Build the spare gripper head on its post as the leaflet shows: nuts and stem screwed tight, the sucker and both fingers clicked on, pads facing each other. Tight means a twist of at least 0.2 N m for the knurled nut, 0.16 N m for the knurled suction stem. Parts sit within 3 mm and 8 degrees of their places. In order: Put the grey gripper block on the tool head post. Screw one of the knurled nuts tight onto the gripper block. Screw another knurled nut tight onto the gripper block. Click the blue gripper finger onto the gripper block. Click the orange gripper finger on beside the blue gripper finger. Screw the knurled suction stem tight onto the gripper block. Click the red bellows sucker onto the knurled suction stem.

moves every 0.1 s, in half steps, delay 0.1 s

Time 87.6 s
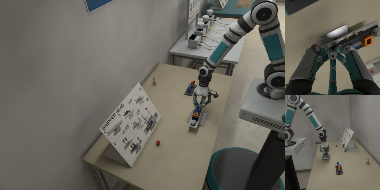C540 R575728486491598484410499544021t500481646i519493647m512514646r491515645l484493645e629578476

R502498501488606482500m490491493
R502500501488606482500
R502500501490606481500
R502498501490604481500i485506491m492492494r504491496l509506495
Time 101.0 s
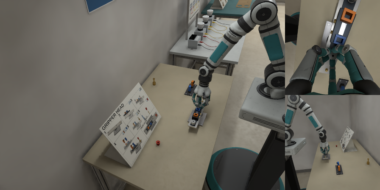C540 R575728486491598483472514595020t500482646i516490646m513513645r489514645l484494645e628579476

R501498503489602483500
R501498503489602483500
R501500503489602483500t500517489i481516485m483486488r514486489l519504488
R501500503489602483500t500519489i479517484m482485487r515484488l522505486
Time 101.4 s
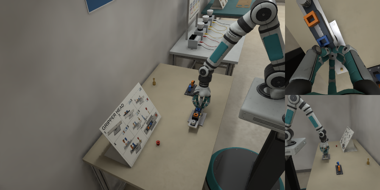C540 R575728485491598484547519586020t500482647i516491646m512513644r488513645l483494646e628579476

R501498503489602483500t500519488i480518484r515483487l522504486
R503500503489602483500l523502485
R504500501489598485500i482518485m479490488r511479486l526497484
R504500501493566491500m478492488r509478486l527494484
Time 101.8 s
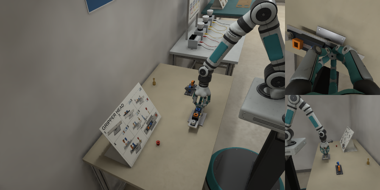C540 R575728486491598484592514538020t500482646i515491645m515509644r493517645l481499646e628579476

R504500501497528497500i483520486m476494489r507476487l528491484
Ri484521486m475495489r505475486
R506500500498502499500
Rt501518489i486521486m474495488r504473485
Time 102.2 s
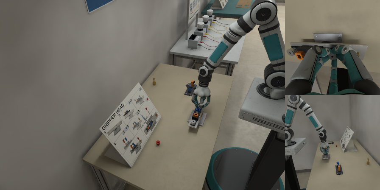C540 R575728486491598483599511510020t500483646i513491644m515509643r494519646l482496646e629579476

hold
R502498501500500500500t501518489i486522487m473496489r503472485l528495483
hold
Rt501517489i487522487r503471484l528496482
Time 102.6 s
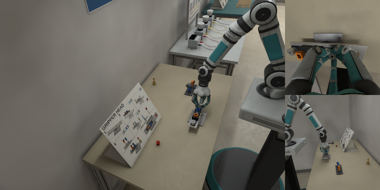C540 R574728486491598483599511511020t500484646i513492644m514510644r492519646l482494647e628579476

hold
Rt501517489i486513488m475496488r504470483l529498482
Rt501517489i486511489r504470483l529500481
R503500497t501514491i488507492m482493490r505475486l523504486
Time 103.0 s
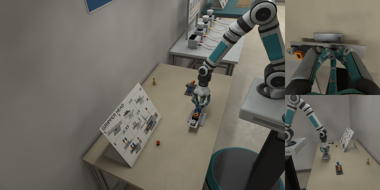C540 R575728486491598483599511511020t500483646i515500644m511512644r490518646l481492647e628579476

Rt500507497i496498499m498494497r502492497l509502496
Rt500502499i501493502m509495501r500502500l499502500
Rt500501499i502493502m509496501r499502500l499500500
Rr499502500l499500500
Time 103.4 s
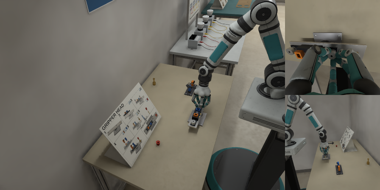C540 R575728486491598483599511510022t500481647i515506642m504517644r491517646l480492647e629579476

Rt500501499i501496501m505497500r499501500l499499500
R501500498t500499499i501496500m504499499r498502500l497498499
Rt500494500i506494501m506503500r495505501l493496500
Rt500492500i508492502m506506501r494504501l492496500
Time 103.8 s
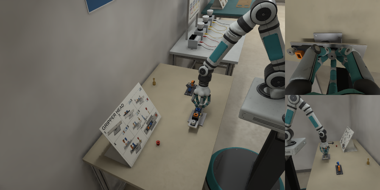C540 R575728486491598482599511510025t500480646i518501644m512515645r490520646l480493647e629579476

Rt500494500i507492502m503506501r496501500l491496500
Rt500498500i503496501m500504501l490497501
Ri501498501
Rt500500501l491497504
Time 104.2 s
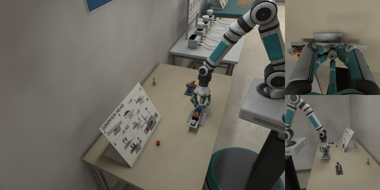C540 R575727486491598482599511509038t500473646i525492646m517521646r485522646l477492644e629579476

Rl490496504
Rl490496504
R503498497t500498500i502499500m501502500r498502500l488496504
R504476495504494501500t500495500i505498500m503505500r496504500l483494504
R506450496507484505500t500492500i508497500m505507500r495507500l479493503
R504438506518470509500l482494501
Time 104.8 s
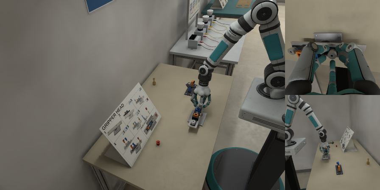C540 R575726486491598483599511511042t500471647i527491647m517523646r483524646l471491647e631578475

R502440518531458514500l495498500
R502450529537454516500l506502499
R500460539538452519500l510503499
R501470552538446519500
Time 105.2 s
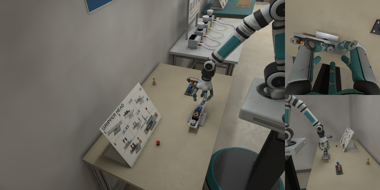C540 R575713490484599499590515540055t500465647i534489647m521529646r479529646l458486648e645572468

R502476563538440519500
R499486568536436512500
R498492568535436503500
R498498568534436496500
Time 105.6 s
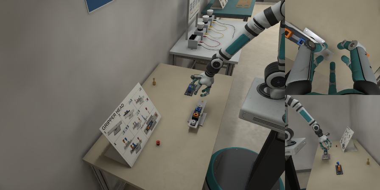C540 R574708503468594515562508578055t500464647i534489647m521529646r479529646l465489647e652571466

R499502568532434489500
R499508568532432482500
R498510568529434479500
R498514566524434477500
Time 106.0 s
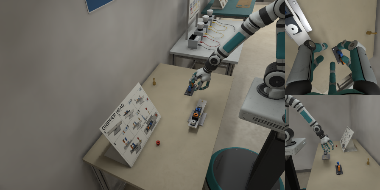C540 R573709517466592521516484597055t500464647i534489647m521529646r479529646l465489647e648572471

R498516561516436474500
R497518559508440469500
R497520557502442467500
R497526557496440466500
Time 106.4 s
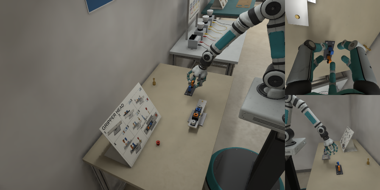C540 R572713531475595517466475590055t500464647i534489647m521529646r479529646l465489647e640575480

R496532554491440469500
R498538551487444472500
R499540542489450479500
R500540528494458487500
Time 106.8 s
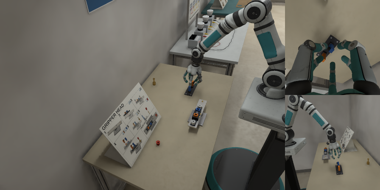C540 R572720542494600504426493567055t500464647i534489647m521529646r479529646l465489647e628584493

R501532513496470494500
R501516503499484497500
hold
R503498499
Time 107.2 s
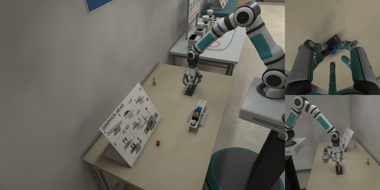C540 R571727546500600499412500547055t500464647i534489647m521529646r479529646l465489647e623590499

hold
hold
R501518503t500503500i497501500m499499501r501498501l504501500
R500538506499498502500t500505500i496502500m497497501r502496501l505502500
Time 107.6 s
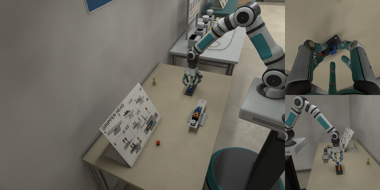C540 R571727546500600500412500547055t500465647i534489647m521529646r479529646l466489647e623590499

R499540504t500504500m497496500r503496500
R501530503t500504498i495502498m496495498r504495498l506502498
R503516499502500501500t500502500i499500500m499498500r501498500l502501500
Rt500504500i497501500m498497500r502496500l504501500
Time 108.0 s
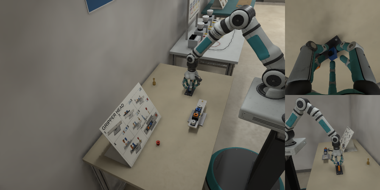C540 R571735547499600499412500547044t500470646i529491646m518525646r482524646l472491646e620594503

Rt500507501i494502501m496495501r504495501l506502501
Rt500510500i491503500m494492500r506492500l509503500
R502498501t500511500i489503500m493491500r507491500l511504500
Rt500511500i489504500m493490500r507490500l511504500
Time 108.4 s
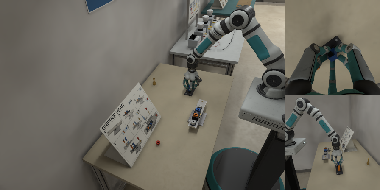C540 R571735547499600500412499547029t500479647i523493647m514519647r486519647l478493647e619594503

Rt500500499i492502500m498497500r501499500l506502500
Rt500499499m500500499l501500499
Rt500510495i491503495m492489493r508489493l512504493
Rt500518492i484505489m487482488r513481488l520506488
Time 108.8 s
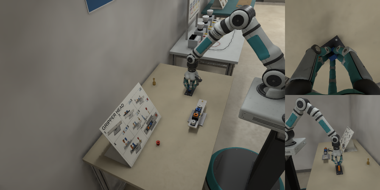C540 R571735547499600500412499547024t500480647i516495648m512517648r488517648l482494648e619594503

Rt500522489i477507483m484477483r517476482l527509482
Rr515477484l526508483
Rt500520489i478507485r514477484
Rl526507483
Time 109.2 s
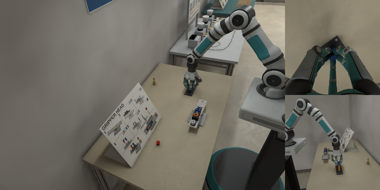C540 R571735547499600500412500547020t500482647i516496646m510516647r491516647l484495647e619594503

Ri478506485r513477484
hold
R503494499500502500500
R503470499500506500500m487477484r512476484
R502442494503514503500
R502430473508526512500
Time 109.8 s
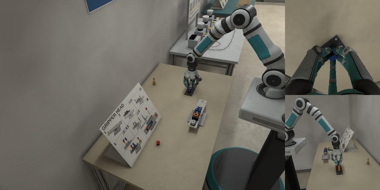C540 R571731547499600500413499550020t500482647i516495646m510515647r490515647l484495647e620593502

R502434449514538520500
R503446437515542527500
R504458433513542533500
R505464427507546537500
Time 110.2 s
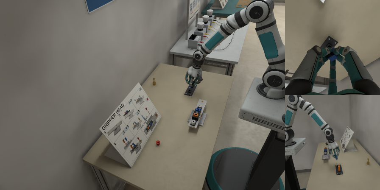C540 R571719536484598513432480570020t500482647i516495646m510515647r490515647l484495647e631581488

R503464420500552539500
R502464411488558532500
R501466402475560525500m488477485r511476484l526506483
R499470401470560516500
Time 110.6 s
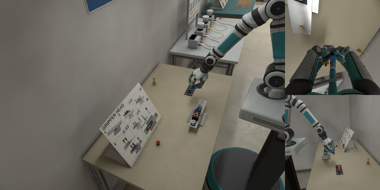C540 R570711518467592520472470591020t500482647i516495646m510515647r490515647l484495647e643573474

R498472405467558509500
R496476411467552498500
R497480418469546486500
R497484424471540476500
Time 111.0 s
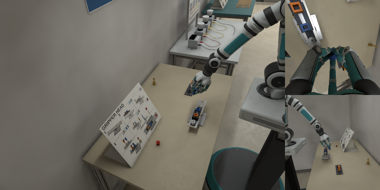C540 R570706497471595512513491599020t500481648i516495646m510515647r490515647l484495647e652571466

R496488428475534471500
R495494429482530469500
R497504430487526472500t500521488i477505485m489477485r510476485l526507482
R499514442491522479500
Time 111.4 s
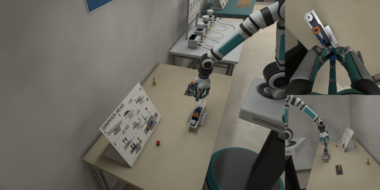C540 R569704479495600502539500592020t500481648i515495646m510515647r490515647l484495647e646572465

R500528466495516490500
R501528485497508497500
hold
R503502499m490477486
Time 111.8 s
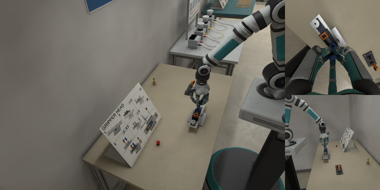C540 R569709474500600500546500589020t500481648i515495646m510515647r490515647l484495647e640573464

hold
hold
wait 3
Rm490477486r509476486
hold
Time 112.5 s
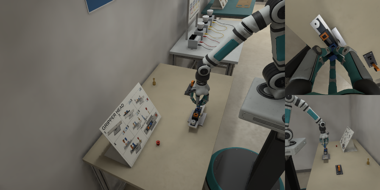C540 R569709474500600500546500589020t500481648i515495646m510515647r490515647l484495647e640573465

R503500503
R504504506496500500500
R504506506493500502500
R503508503496500500500
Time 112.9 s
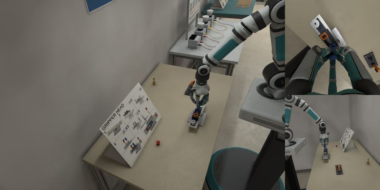C540 R569710475500600498546502589020t500481648i515495646m510515647r490515648l484495647e639574465

R504508501
R503508499
R502506501t500522487m491477486r508476485l527507482
R502506501
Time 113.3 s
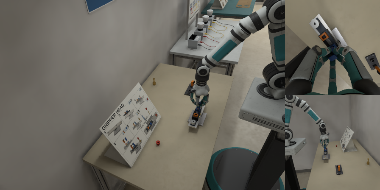C540 R569712475500600497546503589020t500481648i515495646m510515647r490515648l484495647e637574466

R504506501
R504508501
R502508501
R502508501
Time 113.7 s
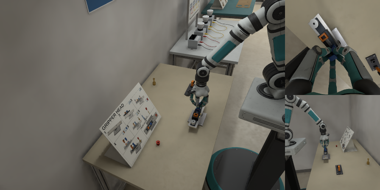C540 R569714475500600496546503589020t500481648i515495646m510515647r490515647l484495647e635575466

R504508501
R504508501
R504510501m492478486r507476486
hold
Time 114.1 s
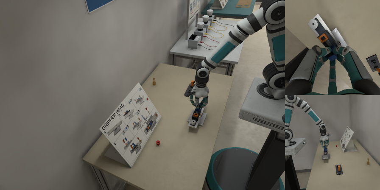C540 R569715475499600497546503589020t500481648i515494646m510514647r490514647l484494647e635575466

R504506501
R504502501m493479488r507477487
R504498501
hold
hold
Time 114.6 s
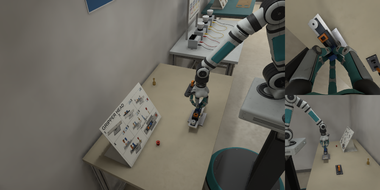C540 R569715474500600497546503589020t500481648i515494646m510514647r490514647l484494647e635575466

Rt500517491i483505490m493486492r506484491l520506488
Rt500505498i495501497m498495498r501495498l506502497
Rt500499500i501500500m501500500r499500500l499500500
Rm501500500r499500500
Rm501501500r499501500
Rt500500499i500500499l500500499
Rt500498499i503499499m502503499r498503499l497499499
Rt500494499i507498499m504506499r495506499l493498499
Rt500495498m504505499r496505499
Rt500498499i504500501m502503500r498503500l497499500
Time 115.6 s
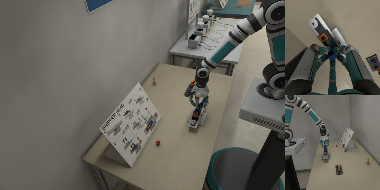C540 R569715475500600497546503589029t500475648i520493646m513518647r487518647l479493647e635575466

Rt500501500l499500500
Rt500502500
Rr500499500
Rm500499500
hold
R504490501t500498500i502499500m501502500r499502500l498500500
R503464503499504502500t500494500i505498500m503505500r497505500l495499500
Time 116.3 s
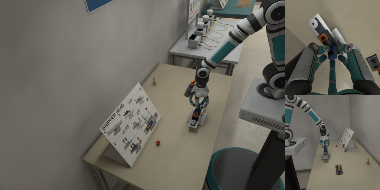C540 R569715475500600497546503589034t500475646i524492647m515520646r485520647l476492647e635575466

R504442512500510504500t500491500i508497500m505507500r495508500l492498500
R511446545506526513500t500492500i508497500m505507500r495507500l492497500
R516462575508542523500m504505500r496505500l494498500
R516482586508548529500
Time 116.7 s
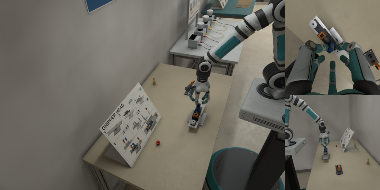C540 R570706479495600498554504584050t500466647i531490647m519526646r481527647l469490647e645572465

R515498585509548533500
R515508589510550536500
R516514598507554533500
R518520610501560524500
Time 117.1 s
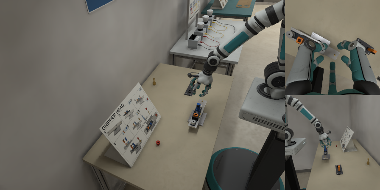C540 R572704498472596510579516560055t500464647i534489647m521529646r479529647l466489647e654571465

R517524618496564516500
R515526622490564509500
R515530622487562501500
R516532615482556491500
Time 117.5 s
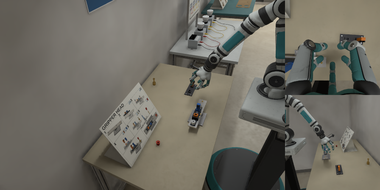C540 R575710526469592522595529512056t500464647i534489647m521529646r479529647l466489647e645573476

R513530606475550482500
R511530594472544478500
R510530585474538477500
R509532576478532479500
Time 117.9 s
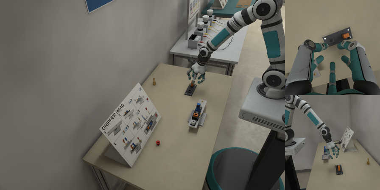C540 R578716545485598513596518477056t500464647i534489647m521529646r479529647l466489647e636579489

R508534567482528485500
R508536550488522491500
R507532533495514496500
R503518514499508497500
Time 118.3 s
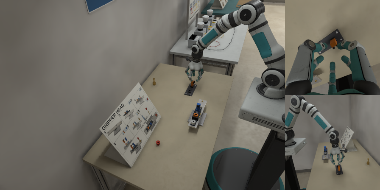C540 R580725560499600500589501455056t500464647i534489647m521529646r479529647l466489647e627591505

hold
hold
hold
hold
